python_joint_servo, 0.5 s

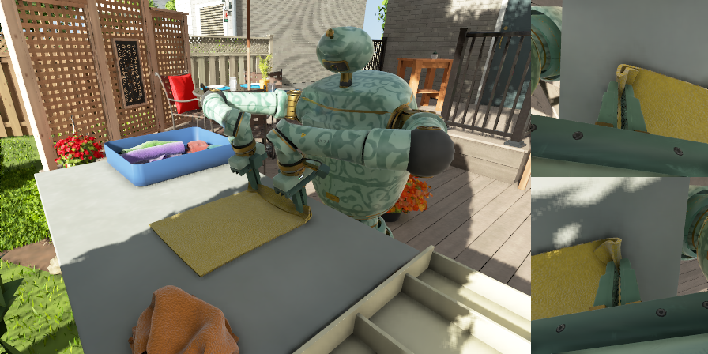R joints 113 27 -94 106 -105 110 127, 449 -82 835, -30 0 -95, -95 -9 30, 5. L joints 116 33 -97 110 147 -109 23, 442 113 838, -31 0 -95, 95 3 -31, 7. Torso joints 150. Base. Camera 975 620 1232, -58 -72 -39, -78 62 1
right.servo_j([1.981, 0.469, -1.646, 1.842, -1.832, 1.927, 2.215])
right.gripper.move(0.005)
left.servo_j([2.022, 0.569, -1.686, 1.917, 2.569, -1.905, 0.395])
left.gripper.move(0.007)
torso.move(0.150)
base.move(0.000, 0.000, 0.000)

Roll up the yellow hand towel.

right.servo_j([1.961, 0.402, -1.700, 1.605, -1.717, 2.050, 1.982])
right.gripper.move(0.004)
left.servo_j([2.002, 0.497, -1.738, 1.687, 2.806, -2.032, 0.302])
